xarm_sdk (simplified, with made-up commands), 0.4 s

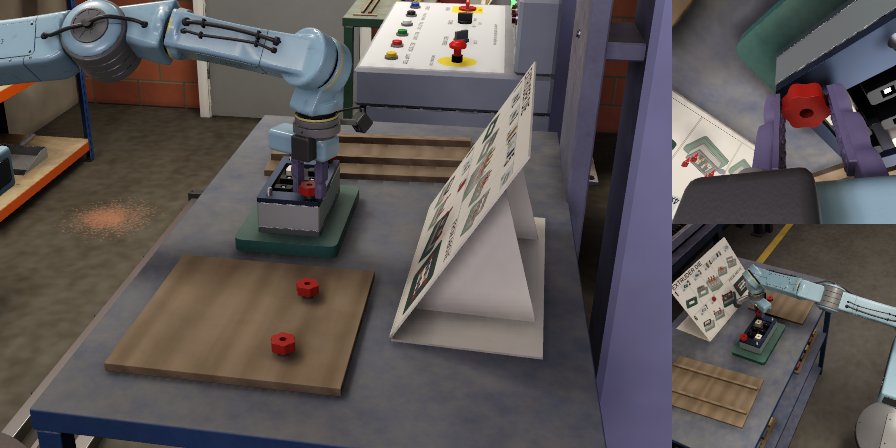R 785 34 99, 0 0 -100, -91 42 0, 29. Base. Camera 1025 -1158 615, -16 89 -43, 98 18 0
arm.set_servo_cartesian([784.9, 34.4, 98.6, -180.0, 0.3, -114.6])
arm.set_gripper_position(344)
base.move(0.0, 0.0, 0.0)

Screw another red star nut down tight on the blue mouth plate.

arm.set_servo_cartesian([775.3, 26.4, 98.5, -180.5, 0.1, -165.1])
arm.set_gripper_position(0)
base.move(0.0, 0.1, 0.0)
